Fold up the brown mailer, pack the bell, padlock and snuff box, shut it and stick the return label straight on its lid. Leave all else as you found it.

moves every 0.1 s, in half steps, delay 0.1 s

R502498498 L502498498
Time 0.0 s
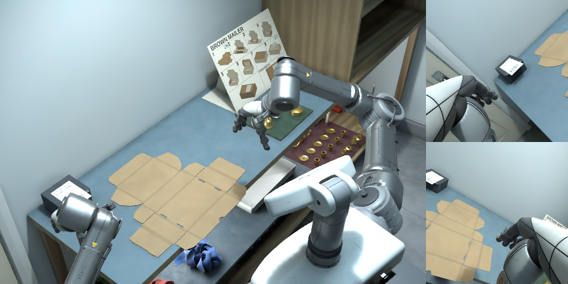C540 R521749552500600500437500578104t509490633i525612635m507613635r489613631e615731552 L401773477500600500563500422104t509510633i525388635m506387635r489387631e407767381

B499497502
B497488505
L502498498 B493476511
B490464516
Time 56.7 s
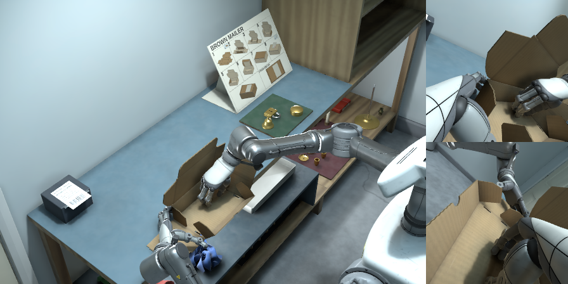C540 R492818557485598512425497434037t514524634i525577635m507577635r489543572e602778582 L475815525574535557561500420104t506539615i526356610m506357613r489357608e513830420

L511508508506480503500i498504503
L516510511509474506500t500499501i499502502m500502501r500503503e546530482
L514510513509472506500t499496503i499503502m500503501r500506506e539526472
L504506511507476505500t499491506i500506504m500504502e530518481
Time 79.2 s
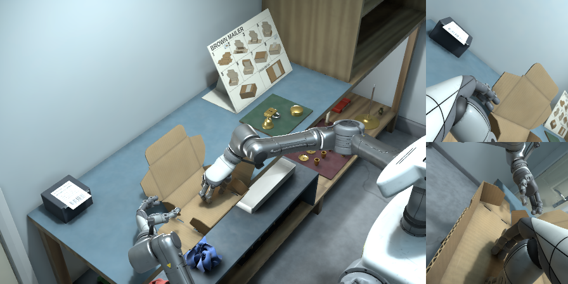C540 R493818560486598513422497437038t514523634i525578635m507577635r489544571e604776583 L456798533561517577579479442066t512489634i525404635m507408635r489456572e501820420

L527502529t501492500i500511500m500506500
L513500508498500500500t500498500i500506500m500505500
L507504497495500495500t500498500i500505500m500503500
L510508492493498493500t500501500i500501500m500501500
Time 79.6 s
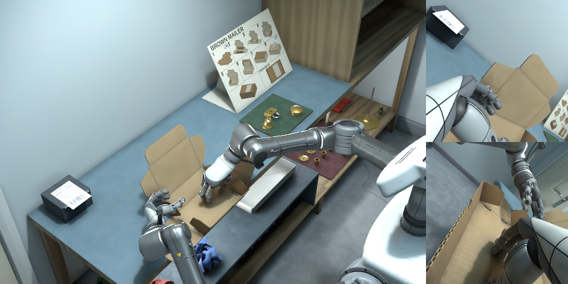C540 R493818560486598513422497437038t514523634i526578636m507577635r489544571e604776583 L460799538561517578579475444048t513481634i525416635m507417635r489456572e502821422

L519504487t500492499i500504500m500504499r500500498
Ri501499501 L523500482498500498500t500499500i500501500m500501500r500501500
L528498479t500497500i500502500m500502500
R506524503 L530500477t500502500r500500501
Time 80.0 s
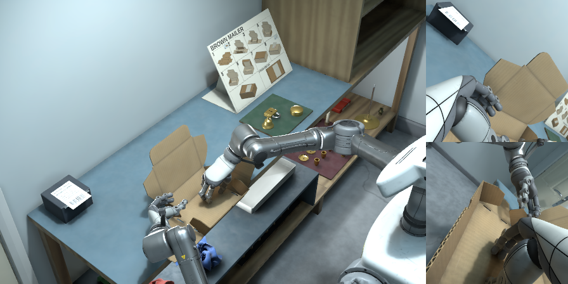C540 R493818560486598513422497437038t514523634i526578636m507577635r489544571e604776583 L464799535560517578579471445042t514477634i525419635m507419635r490457571e505824419

L530504479t500501500m500501500e523520486
R506524503i501499500 L525506482
L519508487
Ri501498500 L514508490
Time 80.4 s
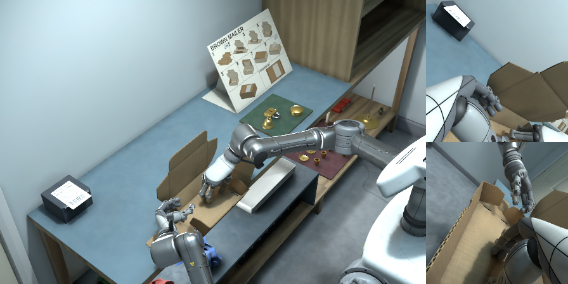C540 R493818560486598513422497437038t514523634i526578636m507577635r489544571e604777583 L470800531560517578579471445043t514478634i525420635m507419635r490456572e509828416

L507510495m499501500
L502510498
L500510500
Lm499498501
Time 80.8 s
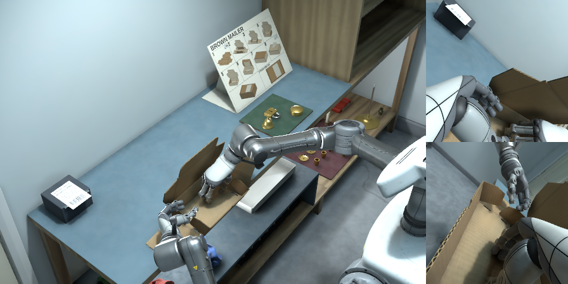C540 R493818560486598513422497437038t514523634i526578635m507577635r489544571e604777583 L471801530561517578579472445041t514478634i525420635m507422635r490456572e510829415

Ri501497500 Lm498496501
hold
Lm498495501
Lm498494501
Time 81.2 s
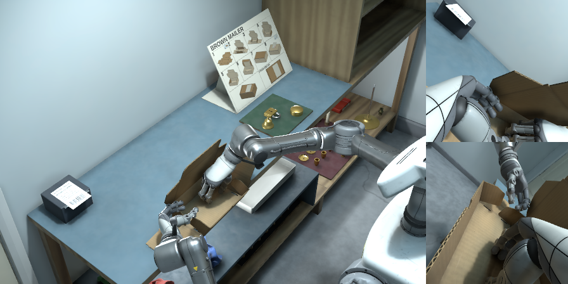C540 R493818560486598513422497437038t514523634i526578635m507577635r489544571e604777583 L471802530561517578579472445041t514478634i525420635m507423635r490456572e510829415

R508514501503500494500 Lm498493501
R516476491503504494500
R525434476501512496500i501496500 L500504502m498492501
R527402464496522501500i500499500
R529410460491530503500i499502500 Lm499491501
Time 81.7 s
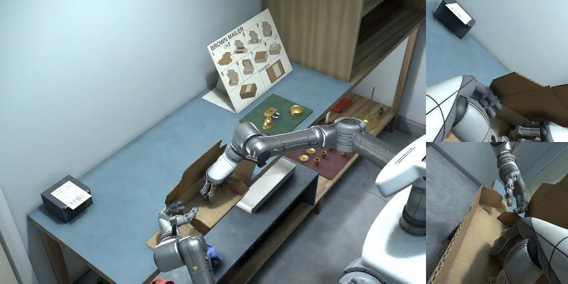C540 R496810557488598514418498443037t514523634i526575635m507577635r489544571e607773585 L471802530561517578579472445041t514478634i525420635m506422635r490456572e510829415

R523442463489536506500 Lm499492501
R514474466488536508500 L498504500
R510492465490536508500 Lm499493502
R509496463490536508500
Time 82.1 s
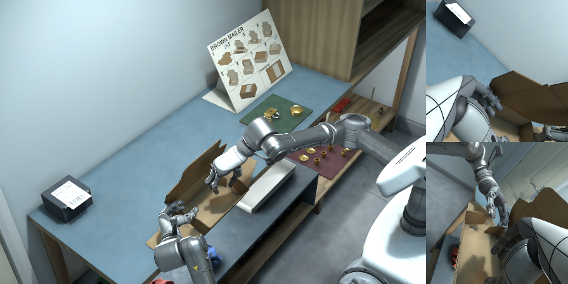C540 R500799550486599509407490465038t514523634i526577635m507577635r489544571e609775586 L471802530561517578578472445042t514478634i525420635m506420635r490456572e510829415

R509498463490536508500
R509498463490536508500
R510498463490536508500 Lm500494501
R510498463490536508500
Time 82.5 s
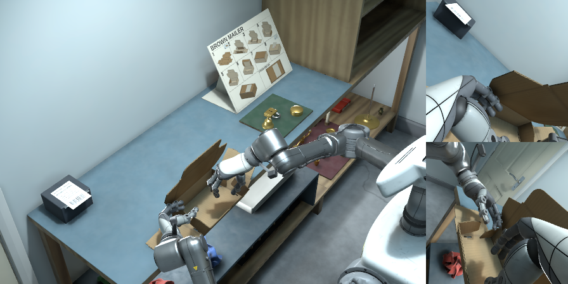C540 R502798542482598507402482492038t514523634i526577635m507577635r489544571e608784582 L471802530561517578578472445043t514478634i525420635m506420635r490456572e510829415

R509500463492538509500
R506506465492536509500
R502518468496534511500
R494536475501532516500
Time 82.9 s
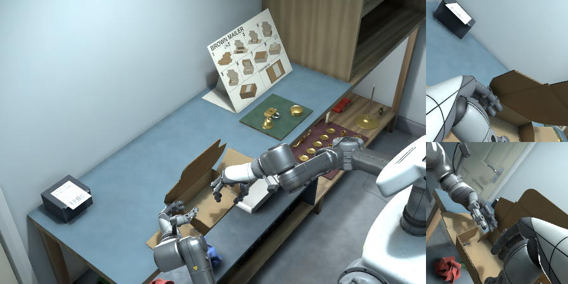C540 R503799535476597506405475519038t514523634i525577635m507577635r489544571e603794575 L471802530561517578578472445043t514478634i525420635m507419635r490456572e510829415

R480556484505530519500e490562456 Lm498494501
R472564495507528519500e495558457
R472536507511520520500
R477500514513512520500 L500504500502500502500
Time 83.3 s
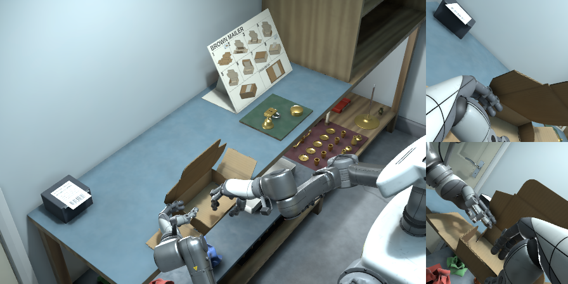C540 R498809533465593514415462538038t514523634i526578635m507577635r489544571e602805567 L471802530561517578578472445043t514478634i525420635m507420635r490456572e510829415

R481486517511508520500 L502510498508500512500
R485490514509508518500t500501500 L503514496516500523500
R495494507 L505516495520500528500m499497501
Rt500502500 L505516497521502528500m499498501
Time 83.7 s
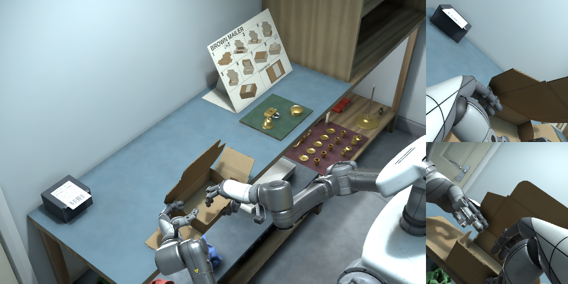C540 R494807536455586524424449540039t514523634i526578635m507577635r489544571e602807565 L471803530559518579581485443045t514478634i525420635m506416636r490456572e513831412

L505514497521502528500m500501500
L505512497520500526500t500499500m500501499
L503512496511500516500t500496500i500503500m500505498r500500498
R504494499501502504500t500499500 Lt500497500m500505499r500500497
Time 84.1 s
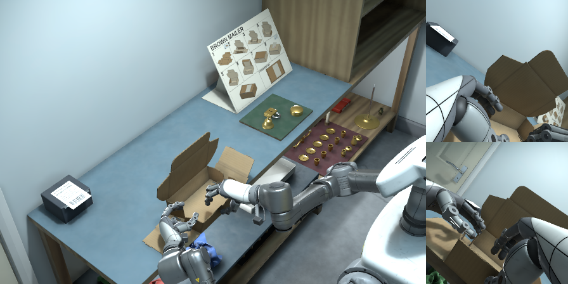C540 R494807536455586524424449540037t514524634i526578635m507577635r489544571e602807565 L472805529556517581581507442041t515474633i525420635m506416636r490456572e516833410

R514468498508504514500 L502510500502500500500t499502501r500500497
R523442498512508522500t500498500i500502500m500502500e506500503 Lt498506501m500503500r500500497
R516430513515510529500e503492509 Lt498508501i500499500m500501500r500499497
R498434532517510529500 Lt498509501r500500499
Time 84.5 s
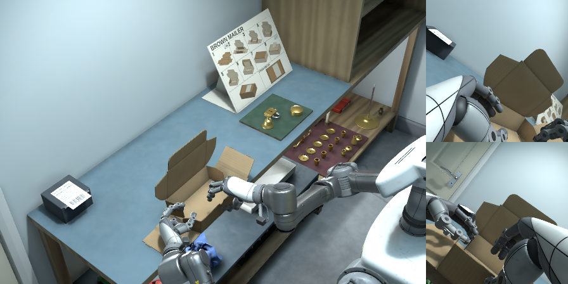C540 R497798537446579531432438539039t514523634i526579635m507578635r489544571e603807566 L472805529556516581581510442030t516468633i525423635m507421635r490456568e516833409

R472456554519510530500t500499500i500501500m500501500 Li500498500
R459478560518510525500m500501500e505492507 Lt498509501r500501505
R471494540511506516500e503494505 Lt498511501i500498500m500499500
R489498514 Lt498512501
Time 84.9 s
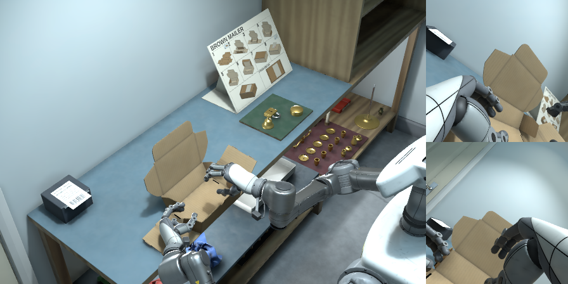C540 R491790547436563543447422535042t514522634i526580635m507580635r489544571e603805567 L472805529556516581581510442034t515471633i525421635m507421635r490457570e516833409

Lt498513501m500498500
Lt498513501
Lt498512501
Lt498511501m500498501
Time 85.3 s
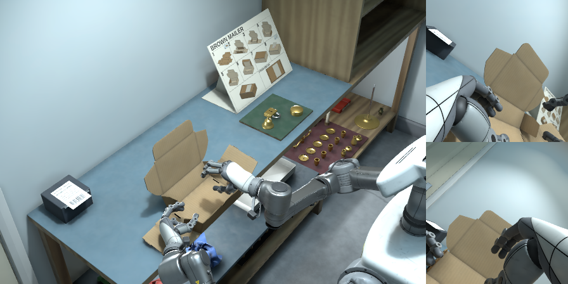C540 R490790548435562544449421534042t514522634i526580635m507580635r489544571e604805567 L472805529556516581581510442041t514477634i525419635m507420635r490457571e516833409

Lt498510501
R500500502
hold
hold
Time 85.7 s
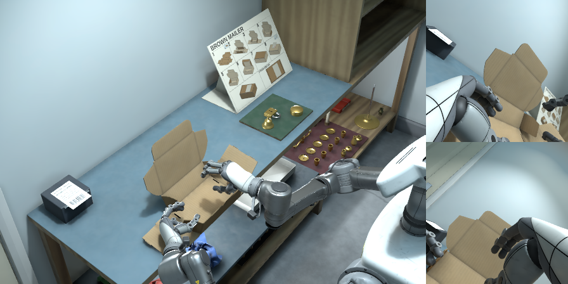C540 R490790548435562544449421534042t514522634i526580635m507580635r489544571e604805567 L472805529556516581581509442045t513481635i525419635m507420635r490457571e516833409

Lt499506500
hold
Lt499505500
R502498500495498493500t500498500i500502500m500502500 L502508502t499505500
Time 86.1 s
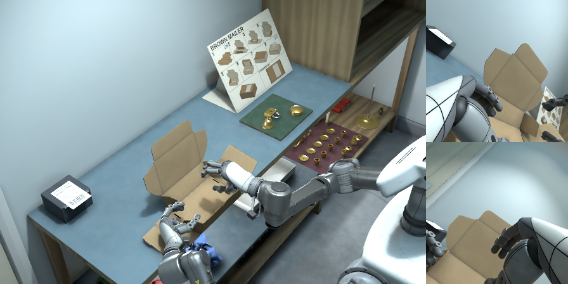C540 R490790548435562544449421534042t514522634i526580635m507580635r489544571e604805567 L472805529556516581581509442045t513481634i525419635m507420635r490457571e516833409

R504500503487496480500 L502504502t499504500
R507500505483496471500t500497500i500503500m500502500 L502502502
R508502503482494466500m500502500e484466520 L502500502t499503500
R508500501482494464500t500498500i500502500m500502500e482460521 L502498502
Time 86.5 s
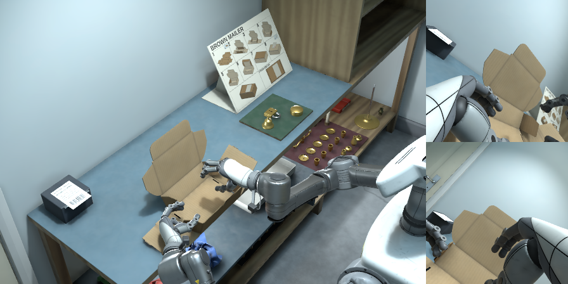C540 R491791549446577535434436540047t513519634i526583636m507583635r489544571e602801570 L472805529556517581581509442046t513482634i525419635m507419636r490457571e516833410

R508500503482494464500t500498500i500502500m500502500e481460517 L500496502t500502500
R507500505482494464500t500497500i500502500m500502500e480462513 Lt500501500m500501500
R508502503482494466500i500502500m500502500e480462513
R508502503482496466500t500498500i500502500m500502500 L502500500t500500499
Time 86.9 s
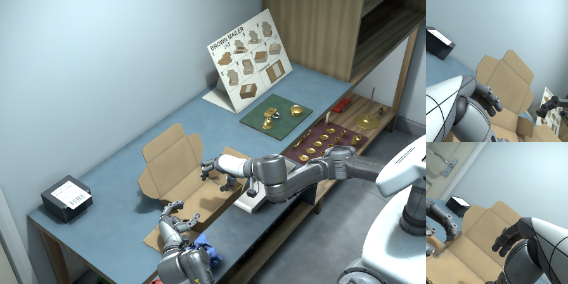C540 R493793549466592521419460543052t513516634i526585635m507585635r489544571e598793573 L471804530556517581581510442046t513482634i525419635m507420636r490457571e515833410

R507502505482496466500t500498500i500503500m500503500 Lt500499499
R505502505482494464500t500498500
R505504505482494464500t500497500i500503500m500503500 Lt500499500
R506504503482494466500
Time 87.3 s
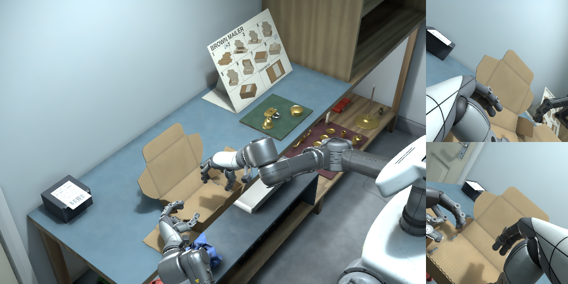C540 R495794550490599508411488544058t513514634i526588635m507588635r489544571e593786574 L472804530556517581581510442045t514480633i525419635m507420636r490457571e516833410

R506504503482494466500t500497500i500503500m500502500 Lt500499501
R505504505482494466500t500497500m500502500
R505506505482496466500t500497500i500503500m500503500
R506504503484496473500m500502500 Lt500499500
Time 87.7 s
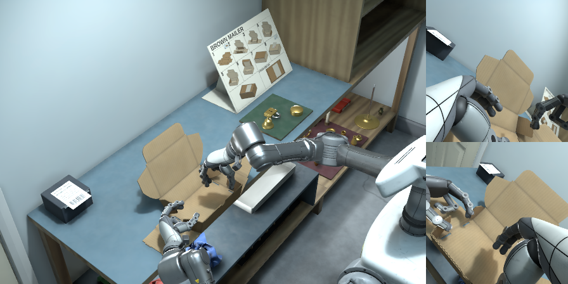C540 R497796550515599494410516540064t512511634i526591636m507591635r489544571e587780573 L472804530556517581581510442044t514479634i525419635m507420636r490457571e516833410

Ri500501500
hold
hold
hold
